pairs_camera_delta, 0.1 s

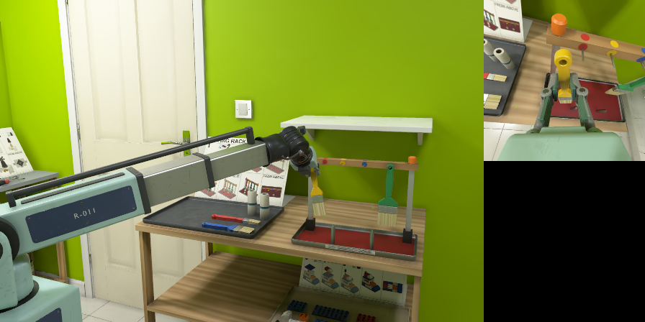R 227 34 1363, 38 37 85, 92 -18 -34, 20. Base. Camera 1337, -2 -98 -19

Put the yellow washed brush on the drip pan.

position x=+54 y=+19 z=-25 rotation rx=+10.2 ry=+2.1 rz=+6.7 grip=-12 | base forward=+0 left=+0 turn_left=+0.0
